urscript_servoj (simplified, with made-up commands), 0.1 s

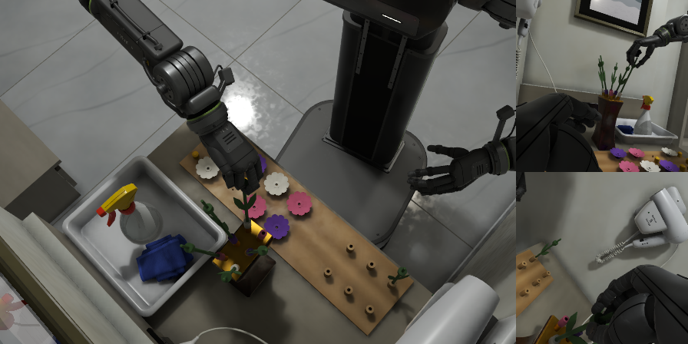R joints 75 51 -86 124 68 -41 -5, 443 -40 1071, 27 13 -95, 17 97 18, 8, tips 14 32 103, 18 53 104, 3 53 103, -8 34 56, -18 33 50. L joints -55 13 22 115 122 -62 -61, 196 200 925, 15 -87 -47, -91 6 -40, 81, tips 13 11 103, 17 -89 104, 3 -90 106, -11 -90 102, -24 -88 86. Torso joints 834. Base. Camera 687 201 1912, -29 -25 -92, -52 85 -6
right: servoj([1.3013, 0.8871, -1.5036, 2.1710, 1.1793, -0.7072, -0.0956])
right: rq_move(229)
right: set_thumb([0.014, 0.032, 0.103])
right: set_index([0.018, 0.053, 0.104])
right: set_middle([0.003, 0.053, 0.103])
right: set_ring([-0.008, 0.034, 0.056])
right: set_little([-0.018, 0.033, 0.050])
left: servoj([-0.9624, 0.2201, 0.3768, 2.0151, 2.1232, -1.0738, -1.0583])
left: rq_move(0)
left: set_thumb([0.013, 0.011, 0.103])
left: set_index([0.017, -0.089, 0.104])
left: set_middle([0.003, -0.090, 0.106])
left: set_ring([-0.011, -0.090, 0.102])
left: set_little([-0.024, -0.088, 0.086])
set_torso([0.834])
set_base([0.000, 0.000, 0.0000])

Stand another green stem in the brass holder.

right: servoj([1.2941, 0.8838, -1.5069, 2.1634, 1.1727, -0.7009, -0.0998])
right: rq_move(255)
right: set_thumb([0.014, 0.041, 0.100])
right: set_index([0.018, 0.048, 0.103])
right: set_middle([0.003, 0.048, 0.102])
